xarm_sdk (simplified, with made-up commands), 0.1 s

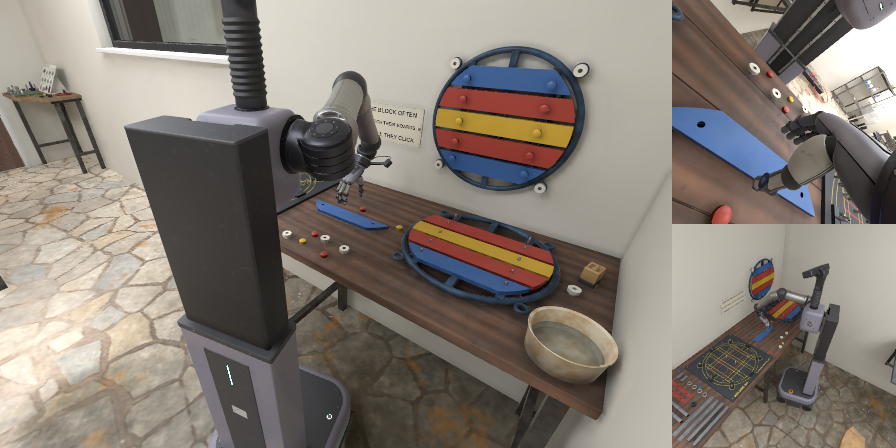R 461 -66 82, 0 0 -100, -91 41 0, 68, tips 13 -1 104, 17 80 105, 3 79 105, -11 80 102. Base. Camera -509 -429 594, 79 35 -51, 40 -92 0
arm.set_servo_cartesian([461.1, -65.7, 82.4, -179.8, -0.1, -114.1])
arm.set_gripper_position(721)
arm.move_thumb(13.1, -1.4, 104.2)
arm.move_index(17.3, 79.5, 105.3)
arm.move_middle(3.3, 79.5, 105.3)
arm.move_ring(-10.8, 80.3, 102.0)
base.move(0.0, 0.0, 0.0)

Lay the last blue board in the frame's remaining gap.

arm.set_servo_cartesian([460.9, -44.4, 52.4, -179.9, -0.1, -106.2])
arm.set_gripper_position(726)
arm.move_thumb(13.2, -1.5, 104.4)
arm.move_index(17.3, 79.7, 105.3)
arm.move_middle(3.3, 79.7, 105.3)
arm.move_ring(-10.7, 80.5, 101.9)
